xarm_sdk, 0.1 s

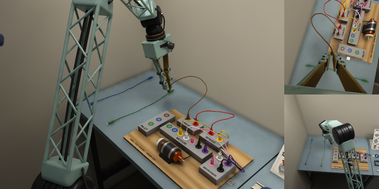R 326 -688 171, -21 -9 -97, -12 99 -7, 11. Camera -551 133 897, 67 -51 -55, -62 -78 -4
arm.set_servo_cartesian([325.7, -687.7, 170.5, -176.2, -12.9, -173.7])
arm.set_gripper_position(55)

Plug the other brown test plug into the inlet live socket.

arm.set_servo_cartesian([304.5, -647.7, 161.5, -172.1, -28.4, -170.6])
arm.set_gripper_position(0)
